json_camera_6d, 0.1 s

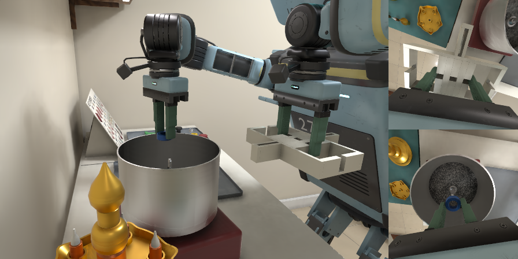R -65 3 616, -2 96 27, -61 -23 76, 35. L 197 25 526, -3 96 29, -42 -27 87, 72. Base. Camera 1261, 2 -96 -28
{"right": {"position": [-0.065, 0.003, 0.616], "rotation": [-0.790, 0.154, -0.594, -0.613, -0.225, 0.757], "gripper": 0.035}, "left": {"position": [0.197, 0.025, 0.526], "rotation": [-0.909, 0.097, -0.405, -0.416, -0.270, 0.868], "gripper": 0.072}, "base": [0.000, 0.000, 0.000]}

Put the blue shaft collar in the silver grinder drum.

{"right": {"position": [-0.063, 0.010, 0.618], "rotation": [-0.791, 0.153, -0.592, -0.611, -0.225, 0.759], "gripper": 0.025}, "left": {"position": [0.197, 0.024, 0.526], "rotation": [-0.909, 0.096, -0.405, -0.416, -0.270, 0.868], "gripper": 0.062}, "base": [0.000, 0.000, 0.000]}
